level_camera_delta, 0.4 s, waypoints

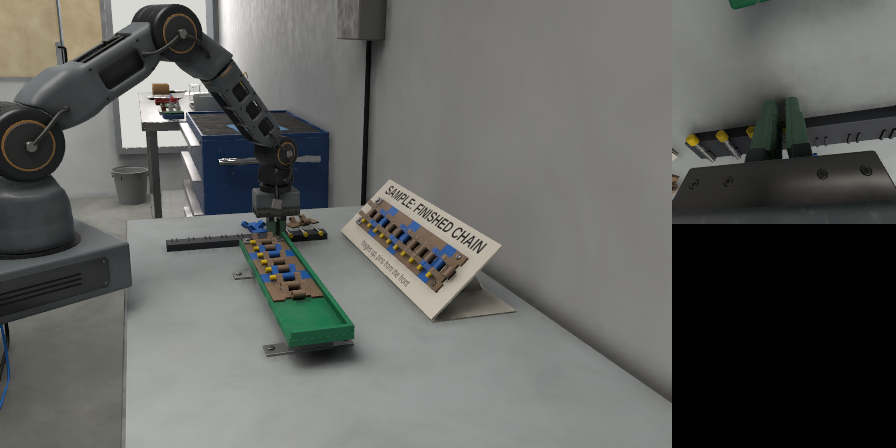R -123 432 1319, 0 100 0, -95 -1 -30, 8. Base. Camera 459, 1 29 96, 100 -2 0

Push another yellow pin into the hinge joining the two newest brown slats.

R500482497500502500492 B500500500
